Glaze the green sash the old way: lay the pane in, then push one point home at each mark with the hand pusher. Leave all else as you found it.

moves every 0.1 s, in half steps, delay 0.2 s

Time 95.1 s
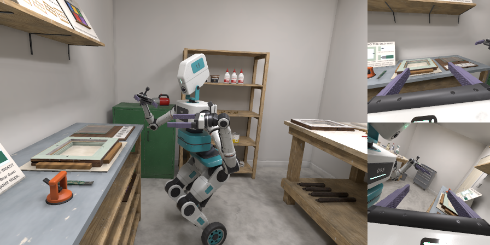C512 R441550635536507407413466464128e440610728 L487557526401507515514489598128e574621539

hold
R500496500 L500496500
R500486500e500486500 L500486500e500486500
R500472500e503472501 L500472500e501472502
R500460500e500460500 L500460500e500460500
R500452500e496454499 L500452500e500454494
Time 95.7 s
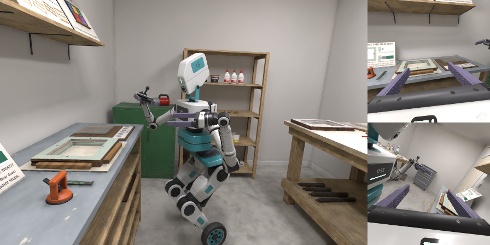C512 R441546635536507407413466464128e440606728 L487553525401507515514489598128e574617538

R500450500e494452500 L500450500e499452492
R500456500e497458499 L500456500e501456496
R500460500e500462500 L500460500e500460500
R500462500e502462499 L500460500e501462502
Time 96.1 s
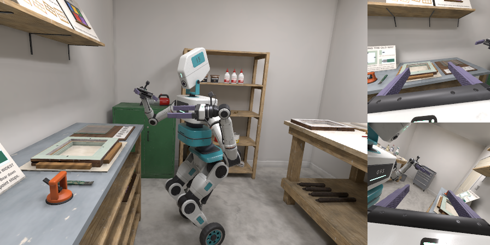C512 R441536635536507407413466464128e439596728 L487543526401507515514489598128e574607537

R500462500e503462501 L500460500e499462503
R500460500e500460500 L500460500e499460503
R500458500e500458500 L500460500e500460500
R500460500e500460500 L500460500e500460500
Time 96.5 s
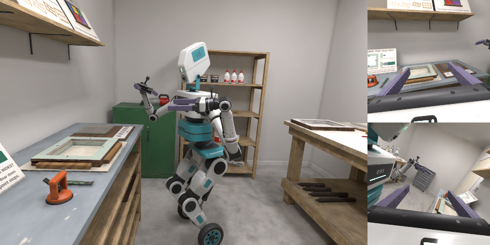C512 R441527635536507407413466464128e439587728 L487534526401507515514489598128e574598537

R500462500e503462501 L500462500e501462502
R500464500e503462501 L500464500e499464504
R500470500e506468500 L500470500e499468509
R500482500e506478500 L500482500e501478508
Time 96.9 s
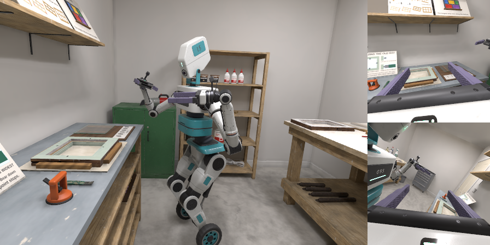C512 R441518635536507407413466464128e439578728 L487525525401507515514489598128e574589538

hold
hold
L500498500
hold
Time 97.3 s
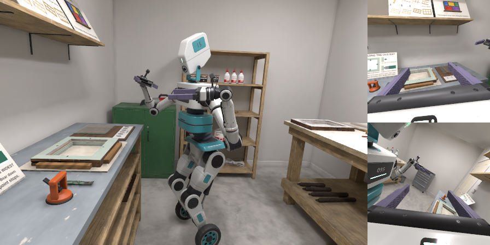C512 R441516635536507407413466464128e440576728 L487523525401507515514489598128e574587539

hold
hold
R499500496502500499500
R499504490505500496500
R501508483507500496500
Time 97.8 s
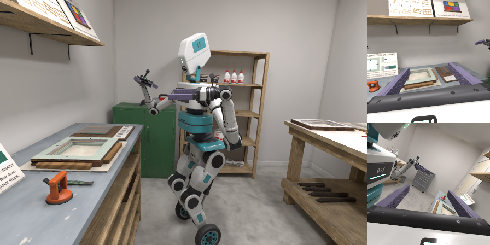C512 R441516635536507407413466464128e440575728 L488523526401507515514489598128e574587539

R501512477511500494500
R500518468516500491500
R498524463520500489500
R499528458522502489500
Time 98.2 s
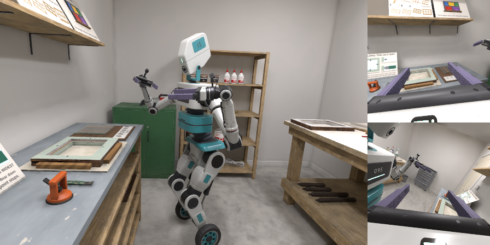C512 R441519630537514408412474461128e437572727 L488523526401507515514489598128e574587539

R498536454525504487500e479468494
R495542453529506486500e478460497
R491550454532510488500e478456497
R488558456534512487500e479456494
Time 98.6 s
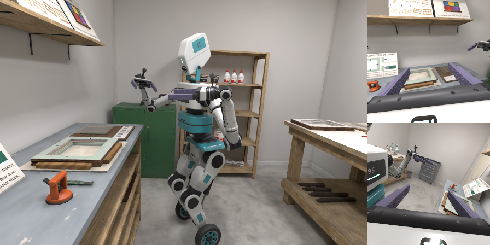C512 R440527619537528411409491459128e433565724 L487523526401507515514489598128e574587539

R484564459536516488500e480456490
R478568465537520490500e481450494
R470574472537524492500e483446499
R460578481538526494500e485446499
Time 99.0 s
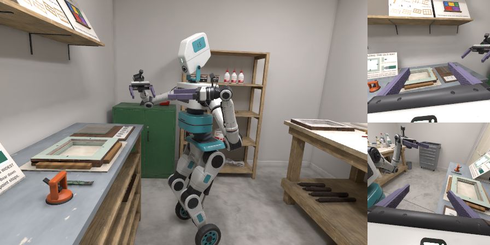C512 R437541610531548418405509470128e428555723 L487523525401507515514489598128e574587539

R455578490536530495500e488448496
R448576500535532497500e491450499
R440574511534534500500e494448500
R435568521532536502500e496446508
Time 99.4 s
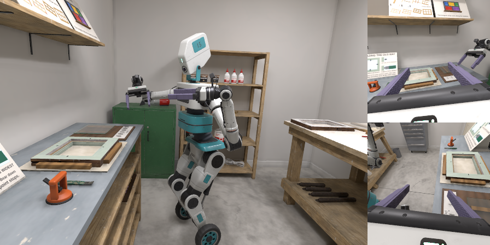C512 R427558607516569430402519496128e425544722 L488523525401507515514489598128e574586539

R432562529528536503500e498450507
R431554535525534505500e499458504
R431546541523534505500e502458506 Le499498503
R435542545519532506500e504458505
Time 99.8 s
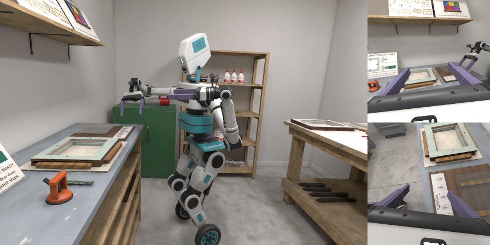C512 R412572613498583445405515526128e425533723 L487523525401507515514489598128e574586539

R440534543517530507500e504466507
R447524543515526506500e504474507
R454518540513522506500e504478505
R462514533508518506500e504482505
